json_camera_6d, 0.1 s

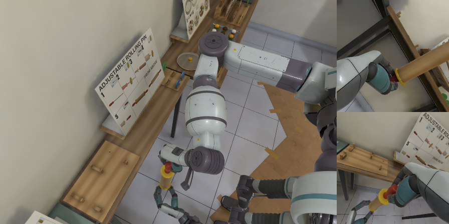R 3 222 888, -9 56 82, -73 -60 33, 11, tips 21 36 153, 24 81 154, 9 55 79. L -20 395 1132, -17 -84 51, 98 -12 13, 18, tips 21 -38 153, 29 -75 155, 6 -78 155. Base. Camera 1804, 6 -55 -83
{"right": {"position": [0.003, 0.222, 0.888], "rotation": [-0.678, 0.568, -0.467, -0.730, -0.599, 0.330], "gripper": 0.011, "thumb": [0.021, 0.036, 0.153], "index": [0.024, 0.081, 0.154], "middle": [0.009, 0.055, 0.079]}, "left": {"position": [-0.020, 0.395, 1.132], "rotation": [0.045, -0.528, -0.848, 0.984, -0.121, 0.128], "gripper": 0.018, "thumb": [0.021, -0.038, 0.153], "index": [0.029, -0.075, 0.155], "middle": [0.006, -0.078, 0.155]}, "base": [0.000, 0.000, 0.000]}

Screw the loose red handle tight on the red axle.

{"right": {"position": [0.004, 0.222, 0.887], "rotation": [-0.739, 0.519, -0.430, -0.667, -0.650, 0.363], "gripper": 0.000, "thumb": [0.024, 0.047, 0.150], "index": [0.025, 0.071, 0.152], "middle": [0.009, 0.055, 0.079]}, "left": {"position": [-0.019, 0.395, 1.131], "rotation": [0.047, -0.527, -0.849, 0.984, -0.121, 0.129], "gripper": 0.003, "thumb": [0.025, -0.064, 0.144], "index": [0.029, -0.058, 0.149], "middle": [0.006, -0.069, 0.151]}, "base": [0.000, 0.000, 0.000]}
